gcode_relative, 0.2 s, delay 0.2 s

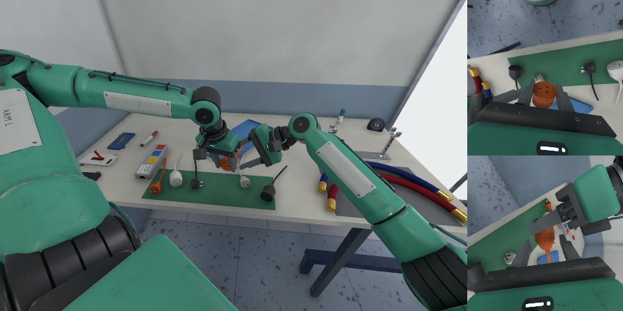R 482 342 174, -41 72 -56, -7 59 81, 59. L 443 359 155, 22 -6 -97, -21 97 -11, 43. Camera 121 58 538, 60 51 -62, 64 -77 0

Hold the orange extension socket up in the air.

T1 G91 G1 X-4.2 Y7.4 Z-5.3
T2 G91 G1 X0.0 Y0.0 Z0.0 A0.0 B0.0 C0.0 S33.5
